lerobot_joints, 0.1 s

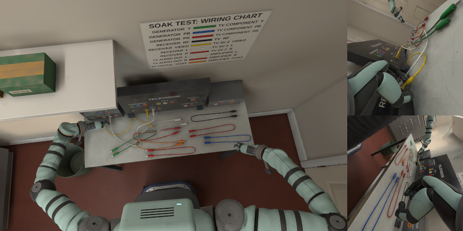R joints 88 126 -112 129 147 -27 -99, 349 -400 126, 39 -12 -91, 29 96 0, 8, tips 14 25 91, 15 54 92, 5 37 62. L joints 50 63 -55 69 -47 60 45, 565 273 27, 37 -36 -86, 2 93 -38, 2, tips 15 -28 91, 15 -48 92, 6 -38 53. Torso joints 201. Base. Camera 224 -50 1218, 28 -4 -96, -12 -99 0
{"right_j1.pos": 87.6, "right_j2.pos": 125.9, "right_j3.pos": -112.4, "right_j4.pos": 128.8, "right_j5.pos": 146.6, "right_j6.pos": -26.9, "right_j7.pos": -98.8, "right_grip.pos": 10, "right_thumb_x.pos": 14.4, "right_thumb_y.pos": 24.7, "right_thumb_z.pos": 90.6, "right_index_x.pos": 14.9, "right_index_y.pos": 54.3, "right_index_z.pos": 91.7, "right_middle_x.pos": 5.0, "right_middle_y.pos": 36.8, "right_middle_z.pos": 62.3, "left_j1.pos": 49.5, "left_j2.pos": 62.7, "left_j3.pos": -55.0, "left_j4.pos": 69.3, "left_j5.pos": -47.5, "left_j6.pos": 60.2, "left_j7.pos": 44.7, "left_grip.pos": 3, "left_thumb_x.pos": 14.7, "left_thumb_y.pos": -28.3, "left_thumb_z.pos": 91.0, "left_index_x.pos": 15.3, "left_index_y.pos": -48.3, "left_index_z.pos": 91.5, "left_middle_x.pos": 5.6, "left_middle_y.pos": -37.5, "left_middle_z.pos": 53.1, "t1.pos": 201.4, "forward.pos": 0.0, "left.pos": 0.0, "turn_left.pos": 0.0}

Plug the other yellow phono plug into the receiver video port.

{"right_j1.pos": 87.6, "right_j2.pos": 125.9, "right_j3.pos": -112.4, "right_j4.pos": 128.8, "right_j5.pos": 146.5, "right_j6.pos": -26.9, "right_j7.pos": -98.8, "right_grip.pos": 10, "right_thumb_x.pos": 14.5, "right_thumb_y.pos": 24.8, "right_thumb_z.pos": 91.0, "right_index_x.pos": 14.6, "right_index_y.pos": 54.3, "right_index_z.pos": 92.1, "right_middle_x.pos": 4.7, "right_middle_y.pos": 36.9, "right_middle_z.pos": 62.2, "left_j1.pos": 49.5, "left_j2.pos": 62.9, "left_j3.pos": -55.0, "left_j4.pos": 69.5, "left_j5.pos": -47.4, "left_j6.pos": 60.2, "left_j7.pos": 44.8, "left_grip.pos": 0, "left_thumb_x.pos": 14.4, "left_thumb_y.pos": -32.5, "left_thumb_z.pos": 88.9, "left_index_x.pos": 15.9, "left_index_y.pos": -44.1, "left_index_z.pos": 88.8, "left_middle_x.pos": 5.5, "left_middle_y.pos": -37.3, "left_middle_z.pos": 53.4, "t1.pos": 201.4, "forward.pos": -0.1, "left.pos": 0.0, "turn_left.pos": 0.0}
